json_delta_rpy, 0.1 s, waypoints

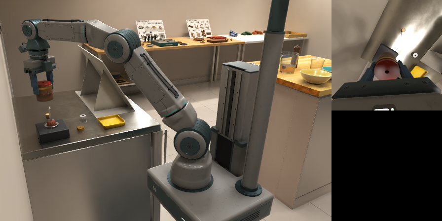R 431 -474 190, 0 -1 -100, -84 -54 1, 61. Base. Camera 613 666 552, -51 -77 -38, -84 54 3

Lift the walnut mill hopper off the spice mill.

{"arm": {"position": {"x": 8.4, "y": -44.2, "z": -35.1}, "rotation": {"roll": 0.5, "pitch": -0.1, "yaw": -8.0}, "grip": 0.46}}
